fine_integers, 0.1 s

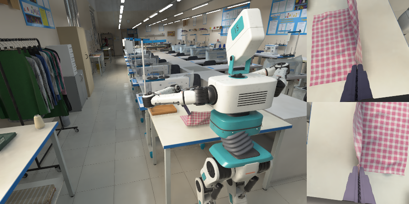R 390 -170 132, 6 22 -97, 100 -5 5, 2. L 403 153 131, 1 -48 -88, -100 6 -5, 2. Base. Camera -775 651 743, 91 -16 -37, -19 -98 -5
39011,-16965,13219,-21796,-20761,-2998,198,40297,15342,13080,18819,-20244,5317,179,0,0,0

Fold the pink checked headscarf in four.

40911,-17351,13523,-21901,-20870,-2792,548,42424,15116,13393,18960,-20448,5207,306,-4,1,2
